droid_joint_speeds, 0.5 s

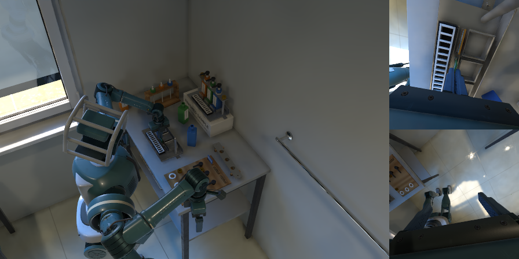R joints -9 134 36 96 -44 103 -151, 362 -317 472, 0 0 -100, 0 -100 0, 110. L joints 93 100 -116 115 -100 69 -53, 287 474 57, 0 0 -100, 94 34 0, 3. Torso joints 408. Base. Camera 230 -1006 1640, 12 68 -72, 99 -16 1

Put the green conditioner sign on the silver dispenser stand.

[0.00, 0.01, 0.00, 0.00, 0.00, 0.00, 0.00, 0.00, -0.03, -0.02, -0.01, -0.02, 0.00, -0.03, 0.00, 1.00, 0.000, 0.000, 0.000, 0.000]
